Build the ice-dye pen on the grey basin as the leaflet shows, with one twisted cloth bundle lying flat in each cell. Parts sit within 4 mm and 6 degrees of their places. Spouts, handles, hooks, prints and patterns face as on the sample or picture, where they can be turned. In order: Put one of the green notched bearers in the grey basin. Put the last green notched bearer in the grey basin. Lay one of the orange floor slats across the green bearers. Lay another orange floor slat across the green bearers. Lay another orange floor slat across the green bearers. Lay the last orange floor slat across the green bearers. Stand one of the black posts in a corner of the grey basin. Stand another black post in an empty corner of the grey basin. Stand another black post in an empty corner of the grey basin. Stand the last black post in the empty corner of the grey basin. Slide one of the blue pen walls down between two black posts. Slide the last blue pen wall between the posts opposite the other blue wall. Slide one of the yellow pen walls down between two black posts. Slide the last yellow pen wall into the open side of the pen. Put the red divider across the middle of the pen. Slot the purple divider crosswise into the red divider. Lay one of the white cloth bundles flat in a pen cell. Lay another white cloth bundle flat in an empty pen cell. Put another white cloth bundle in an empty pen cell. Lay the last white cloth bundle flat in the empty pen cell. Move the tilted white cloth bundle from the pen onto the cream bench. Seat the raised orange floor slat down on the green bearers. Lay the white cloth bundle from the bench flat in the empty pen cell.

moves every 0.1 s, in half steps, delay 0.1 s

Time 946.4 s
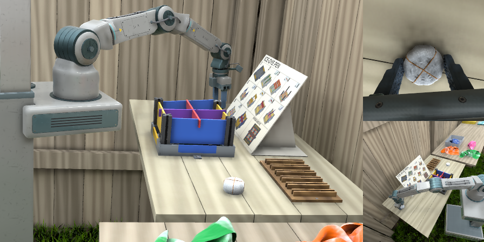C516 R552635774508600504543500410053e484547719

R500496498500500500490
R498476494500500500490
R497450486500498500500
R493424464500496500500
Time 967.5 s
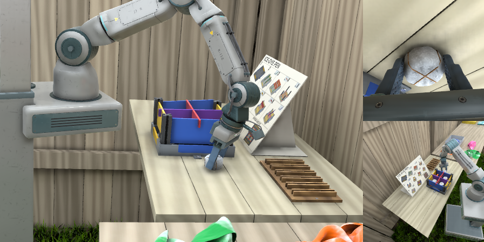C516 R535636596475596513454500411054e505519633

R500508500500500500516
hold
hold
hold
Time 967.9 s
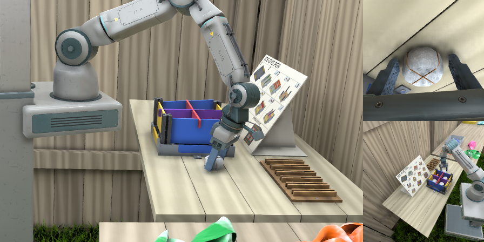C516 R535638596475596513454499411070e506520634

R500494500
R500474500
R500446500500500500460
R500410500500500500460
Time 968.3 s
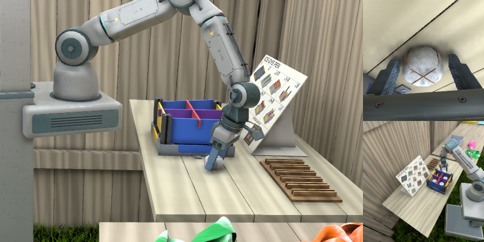C516 R535636596475596513454500411070e505519634

R500388504500502500473
R503378520498518496500
R503386544495536490500
R502412578491554487500e437424567
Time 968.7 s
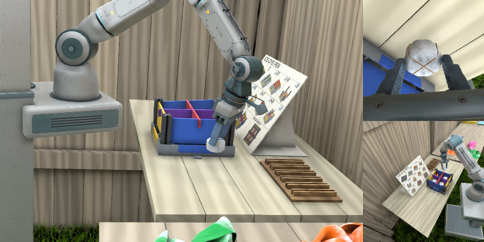C516 R535616598477596513450500413052e497507637

R501442604487564487500
R503470622485568487500
R503486622483568487500
R501498620483566489500
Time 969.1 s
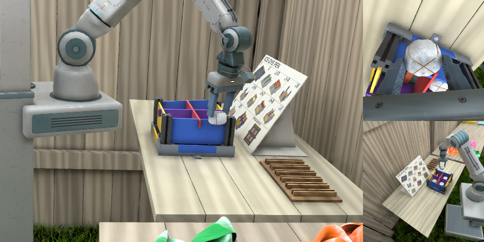C516 R536602616492599512420500440052e484493652

R500506616483560493500
R501516596486546495500
R499518570490532497500
R499514536496518498500
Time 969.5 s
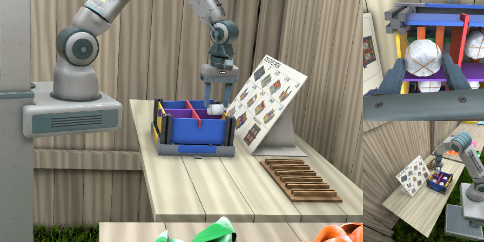C516 R536603639501600503403501476052e475489669

hold
R500502500
hold
hold
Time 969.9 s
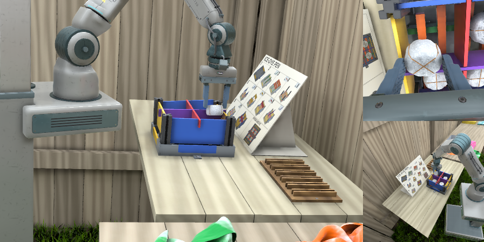C516 R536605644502600501401502484052e475490673

R500482496
R499466492
R499454480
R500454470
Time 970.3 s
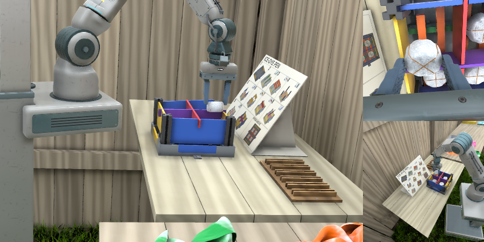C516 R536601643502600501401502484052e473488672

R506460447504500502500
R509468431510500501500
R510482417514500501500
R510492413514498499500
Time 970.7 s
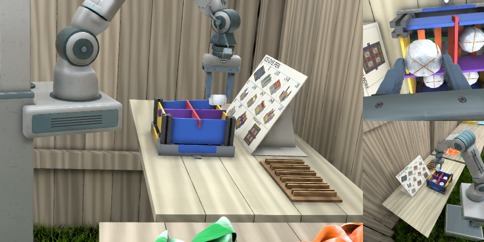C516 R537593632501600505401502484052e472486667

R510500411514498499500
R508504409514498499500
R508514409516500499500e546530441
R508526415516500499500
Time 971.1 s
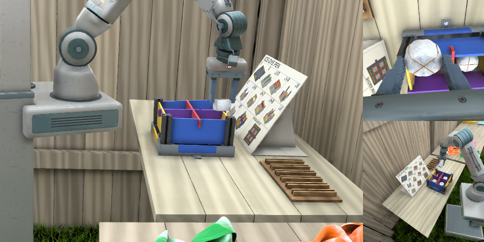C516 R538593614501599515402504483052e479489655

R507546427514500499500
R506564441514498499500
R503578460514498499500
R502582474514500499500
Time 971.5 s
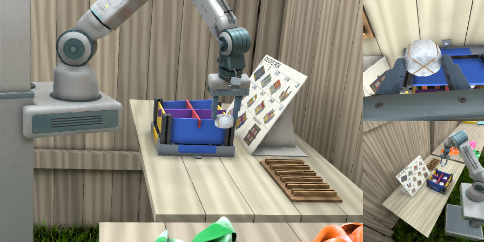C516 R540604600501597525402506483052e489497642

R501578486512500499500
R499568492510500499500
R500556498
R500546500504500500500
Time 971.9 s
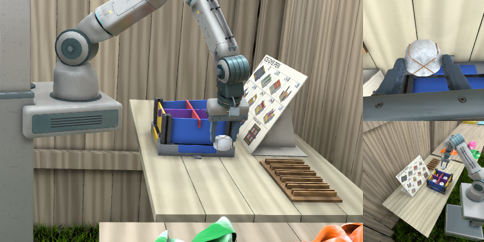C516 R540619597501594533402507483052e497507633

R500536500
R500528498
R500516500
hold
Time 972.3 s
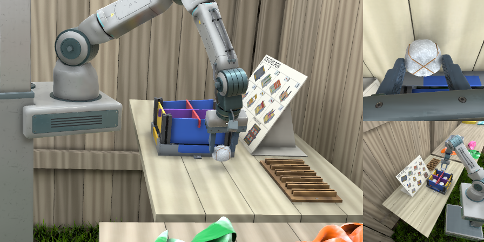C516 R540626597501594534402508483052e500512630

hold
hold
R500510500
R500520500
R500524500
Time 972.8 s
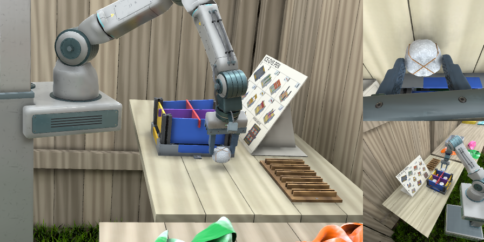C516 R540627597502594534402508483052e500513630

R500520498
R500516500
R500514500
R500512502
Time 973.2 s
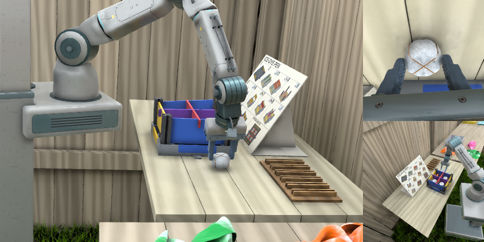C516 R540631597502594534402508483052e502515629

R500510500
hold
hold
R500506500500500500520
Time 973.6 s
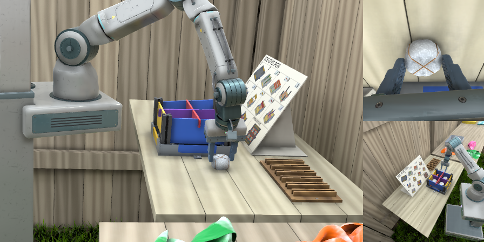C516 R540632597501594534402507483052e502516629

hold
hold
hold
R500494500
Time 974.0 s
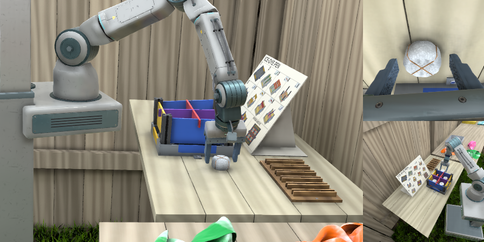C516 R540633597501594534402507483072e502517628

R500476500
R500450500
R500422502e476456524
R498406506498500500500
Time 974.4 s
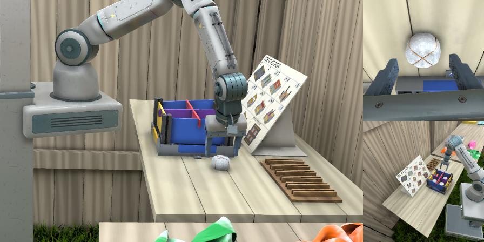C516 R540626597501594534402508483072e501514629

R496408532492500501500
R494418561484500499500
R492436591478500500500
R492450607476502502460
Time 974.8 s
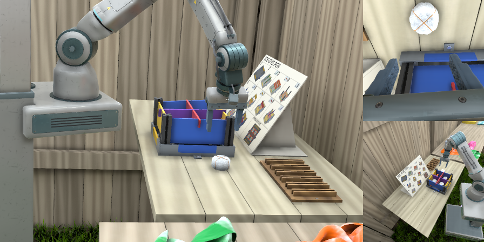C516 R539609605502596527402507483072e493502639

R488464617476502502460
R490474619474502502464
R488484617474502502500
R492496609478502502500
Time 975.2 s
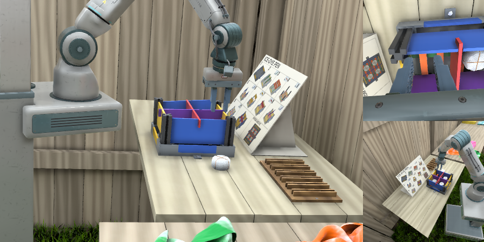C516 R537602628502599510401503484028e481491659

R492514585484500501500e475502572
R496526556490500501500
R498522526494500500500
hold
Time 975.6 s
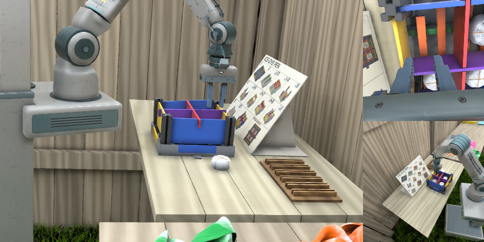C516 R536605644501600500401501484028e475490674

R498500500
hold
hold
hold
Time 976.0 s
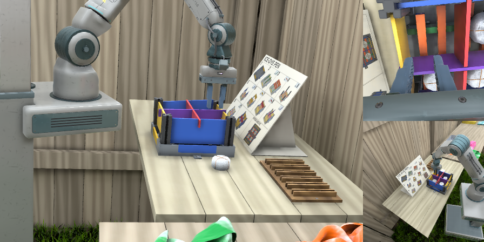C516 R536605644501600499401501484028e475491675

R500508502496500498496
R502518506492500499500
R501530508490500499500
R502536504492500499500
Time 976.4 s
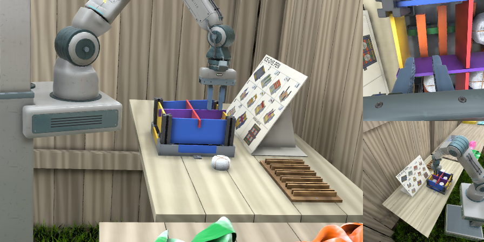C516 R536608645502600496401501484024e475491677

R500542500
R500546500498500500500
R498544500
R500540500
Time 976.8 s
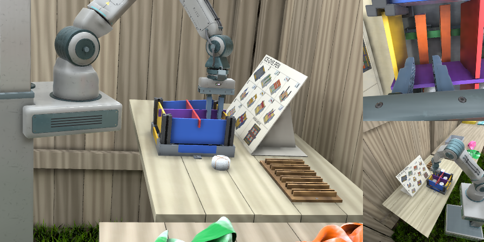C516 R536616645502600493401501484024e479496679

R500534500
R500530498
R500526500
R500522500
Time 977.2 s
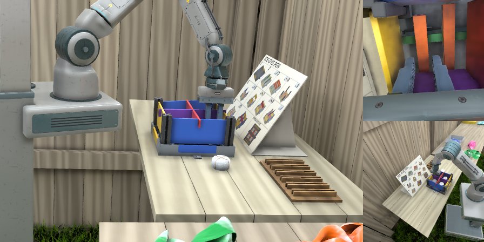C516 R536623645502600493401501484024e483499679

R500514500
hold
hold
hold
R500500500500500500476
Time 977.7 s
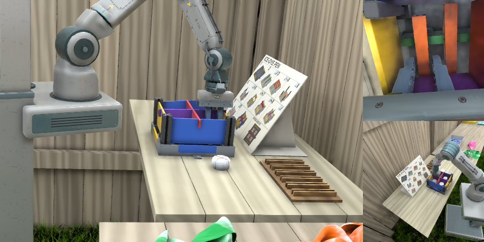C516 R536625645502600493401501484024e485501679

hold
hold
hold
hold
hold
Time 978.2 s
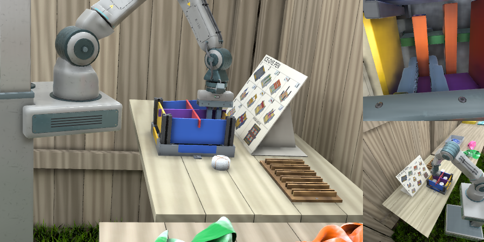C516 R536625645502600493401501484015e485501679

hold
R500500498
R502500494
R501498492
R501498492
R502498494
R502500494
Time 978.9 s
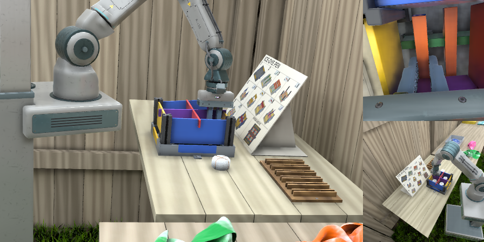C516 R536625644502600493401501484015e486501678

R500500494
R500500496
hold
hold
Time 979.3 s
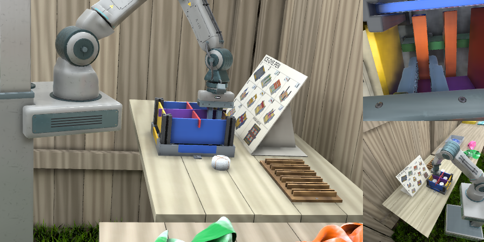C516 R536625643502600493401501484015e486501678

R500502498502500500500
R500504498504500500500
R502506498508500501500
R502508500510500501500
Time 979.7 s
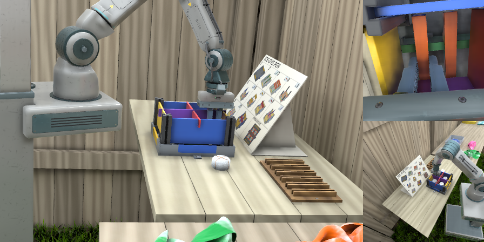C516 R536626643502600495401501484015e486501676

R502508500510500501500
R500508498510498501500
R500508500508498501500
R500508498506500502500
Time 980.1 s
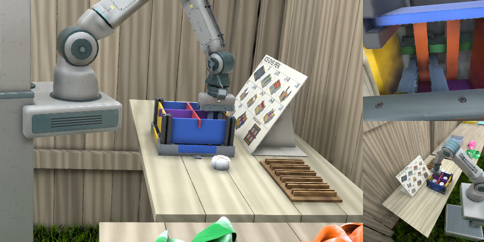C516 R537627642501600502401501483015e489501671

hold
R500506500502500500500
hold
hold
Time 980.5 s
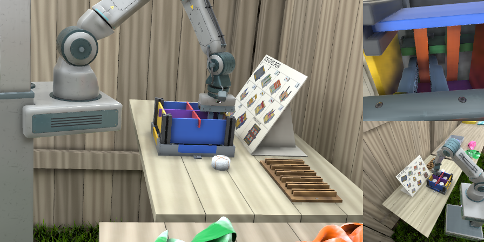C516 R537627642501600504401501484015e489501670

R500506502500500500510
R500506502500500500509
hold
R498500498502500500500
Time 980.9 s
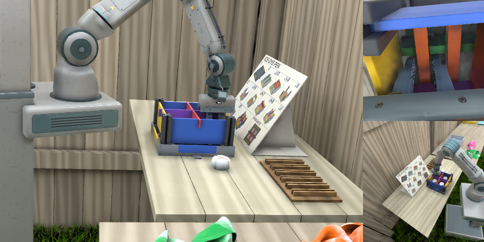C516 R537628643501600504401501484024e490501670

R498496498
R500484500
R500470500
R498456500498500500500
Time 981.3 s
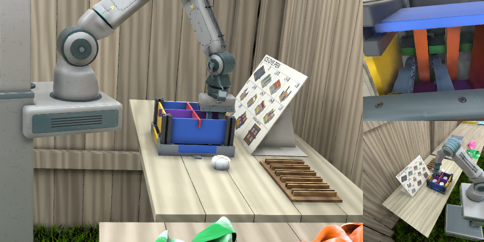C516 R537626642501600505401501484024e489501669

R498448498496500500500
R500438498494500498500
R500430498494500498500
R498428498494500498500
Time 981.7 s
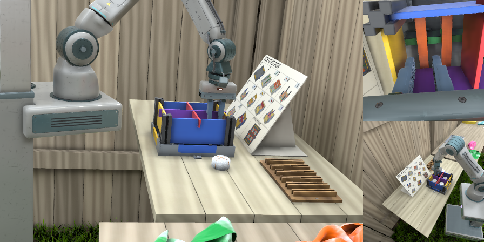C516 R537615642501600502401502484024e483495671

R500438498
R500462498
R500486498
hold
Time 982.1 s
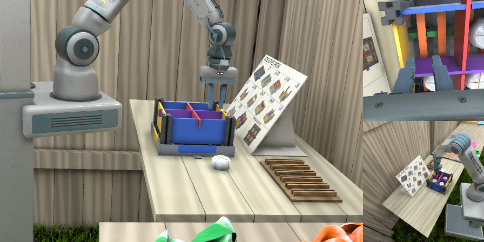C516 R536605642502600500401502484024e475490672

hold
hold
R502476494500490500500
R503452484500478500540
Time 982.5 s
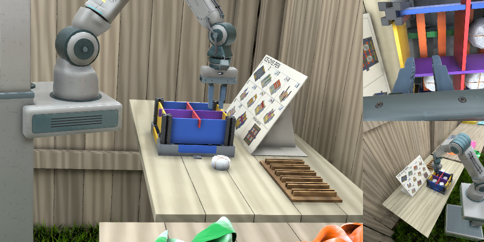C516 R536605642502600500401502483024e475490672

R505448454500460500540
R507464425500444502540
R509492405500434502514
R511514401500430500500
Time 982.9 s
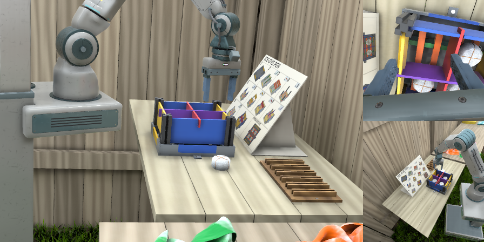C516 R537596631501600500411501455078e473486665

R507534405500430500500e544522441
R510542409500428500500
R508552415500428500500
R508562419500428500500
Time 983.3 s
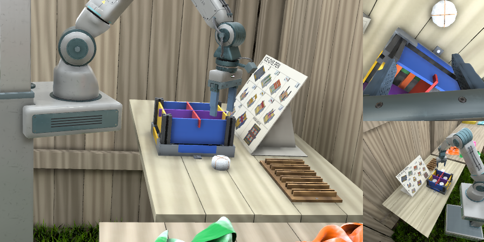C516 R539603612501600500443501418078e480490653

R505576427500430500500
R506584439500432500500
R503578460500446500500
R502566478500462500500
